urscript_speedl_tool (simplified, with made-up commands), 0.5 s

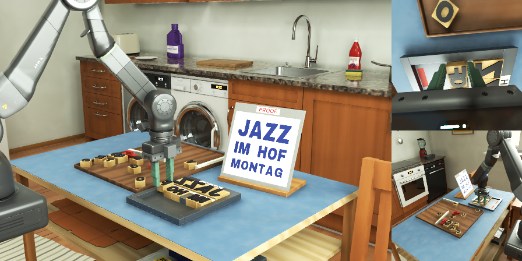R -102 485 1320, 0 100 0, 71 0 71, 41. Base. Camera 530, 0 25 97, 100 1 0

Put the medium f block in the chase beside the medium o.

speedl(in_tool([0.001, 0.001, 0.018, 0.00, 0.00, 0.00]), a=5)
rq_move(171)
set_base([0.000, 0.000, 0.000])
